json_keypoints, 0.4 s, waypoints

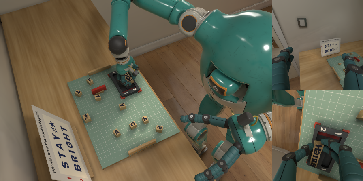R 327 -351 53, -17 1 -98, 98 3 -17, 20, tips 0 -19 146, 12 17 146, -12 20 147. L 519 135 382, 77 -54 -35, -58 -82 0, 126, tips 0 75 145, 12 -74 147, -12 -74 147. Base. Camera 759 251 904, -38 -49 -78, -75 66 -5
{"right": {"points": [347.4, -352.0, 170.7, 307.0, -351.6, 56.0, 346.3, -350.4, 49.1], "thumb": [0.0, -18.7, 145.6], "index": [11.5, 16.6, 146.3], "middle": [-11.5, 20.0, 146.8]}, "left": {"points": [427.2, 200.2, 423.8, 477.1, 75.6, 382.3, 561.3, 195.0, 382.3], "thumb": [0.0, 75.2, 145.4], "index": [11.5, -74.1, 146.5], "middle": [-11.5, -74.1, 146.5]}, "base": [0.0, 0.0, 0.000]}

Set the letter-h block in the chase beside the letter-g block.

{"right": {"points": [345.2, -352.0, 168.5, 316.2, -352.4, 51.4, 340.8, -351.7, 47.9], "thumb": [0.0, -16.4, 145.4], "index": [11.5, 16.0, 146.4], "middle": [-11.5, 16.0, 145.7]}, "left": {"points": [427.0, 200.1, 424.9, 477.0, 75.6, 383.1, 561.1, 195.1, 383.1]}, "base": [-0.1, -0.3, 0.000]}
